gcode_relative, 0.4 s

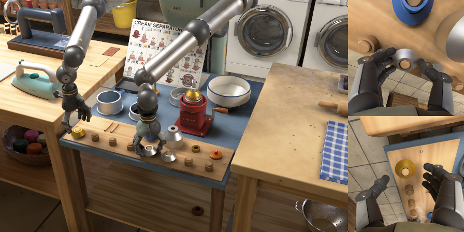R 687 -286 61, -2 0 -100, -100 9 2, 76, tips 0 -47 145, 23 46 146, 0 46 147, -23 46 146. L 688 43 23, 0 -1 -100, -40 92 -1, 54, tips 0 35 145, 23 -30 147, 0 -37 147, -23 -30 146. Base. Camera 1735 573 1010, -76 -31 -58, -37 93 -1

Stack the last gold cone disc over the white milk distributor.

T1 G91 G1 X0.0 Y0.0 Z0.0 A0.0 B0.0 C0.0 S76.5
T2 G91 G1 X-20.7 Y8.5 Z56.8 A0.0 B0.0 C0.0 S39.0
T2 M100 (thumb) 0.0 -2.0 -0.9
T2 M100 (index) 0.0 1.8 -0.9
T2 M100 (middle) 0.0 1.9 -0.4
T2 M100 (ring) 0.0 1.5 -0.9
